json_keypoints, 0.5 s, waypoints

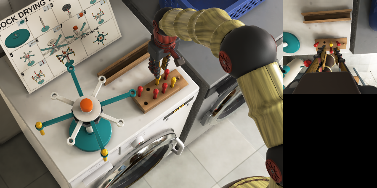R 583 -280 172, -1 1 -100, -26 -97 -1, 28. Base. Camera 253 343 1496, 22 -35 -91, -78 -62 5
{"arm": {"points": [584.8, -281.1, 292.1, 589.3, -257.0, 172.3, 577.1, -303.0, 172.0]}, "base": [0.0, 0.0, 0.000]}

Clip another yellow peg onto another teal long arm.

{"arm": {"points": [585.6, -287.6, 253.3, 591.1, -264.9, 133.2, 578.9, -311.0, 133.4]}, "base": [0.2, 0.0, 0.000]}
